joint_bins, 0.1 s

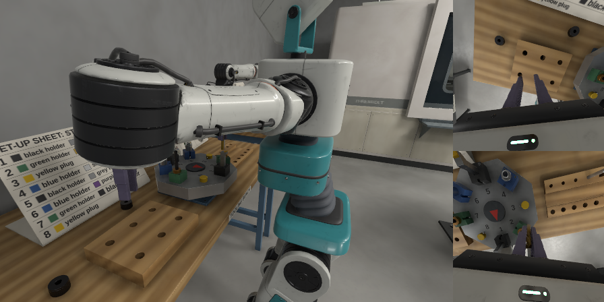R joints 101 40 -92 122 -81 90 -80, 362 -134 192, 2 0 -100, -32 -95 0, 11. L joints 114 79 -107 120 -83 94 -115, 365 361 193, 0 0 -100, 42 -91 0, 30. Torso joints 378. Base. Camera -45 691 472, 40 -85 -35, -90 -43 2

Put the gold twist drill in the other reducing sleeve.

128 126 129 129 129 128 127 0 128 128 128 128 128 128 129 60 128 128 128 128
